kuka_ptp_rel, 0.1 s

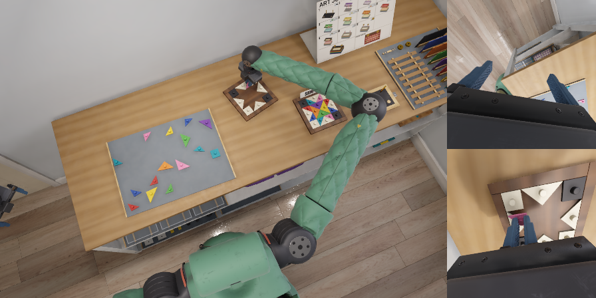R joints 116 56 -121 97 -77 79 -69, 800 -403 845, 0 0 -100, -96 -28 0, 11. L joints 132 87 -106 109 -79 114 -108, 558 632 1044, 0 0 -100, 74 -67 0, 110. Torso joints 462. Camera 102 7 2222, 30 -12 -95, -38 -92 -1

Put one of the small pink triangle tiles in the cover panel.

R: PTP_REL {A1 -0.30, A2 -0.01, A3 0.00, A4 -0.02, A5 -0.19, A6 -0.25, A7 0.03}
R: GRIP(0.0)
